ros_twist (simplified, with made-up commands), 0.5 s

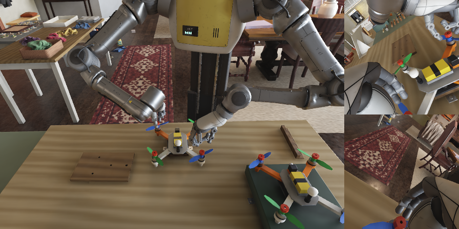R 278 -158 905, 1 0 -100, -96 -29 -1, 35, tips 14 25 134, 25 76 136, 7 76 135, -11 43 71. L 372 93 949, -1 -1 -100, -54 84 0, 35, tips 14 -25 134, 25 -76 135, 7 -76 136, -11 -43 71. Base. Camera 976 221 1532, -74 -31 -59, -37 93 -3

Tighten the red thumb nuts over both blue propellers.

right_twist: {linear: {x: 0.000, y: -0.001, z: 0.000}, angular: {x: 0.00, y: 0.00, z: 0.00}}
right_gripper: {position: 0.034}
right_thumb: {thumb_x: 0.000, thumb_y: 0.000, thumb_z: 0.000}
right_index: {index_x: 0.000, index_y: 0.000, index_z: 0.000}
right_middle: {middle_x: 0.000, middle_y: 0.000, middle_z: 0.000}
right_ring: {ring_x: 0.000, ring_y: 0.000, ring_z: 0.000}
left_twist: {linear: {x: 0.024, y: 0.010, z: -0.072}, angular: {x: 0.00, y: 0.01, z: 0.45}}
left_gripper: {position: 0.035}
left_thumb: {thumb_x: 0.000, thumb_y: 0.000, thumb_z: 0.000}
left_index: {index_x: 0.000, index_y: 0.000, index_z: 0.000}
left_middle: {middle_x: 0.000, middle_y: 0.000, middle_z: 0.000}
left_ring: {ring_x: 0.000, ring_y: 0.000, ring_z: 0.000}
cmd_vel: {linear: {x: 0.000, y: 0.000}, angular: {z: 0.000}}
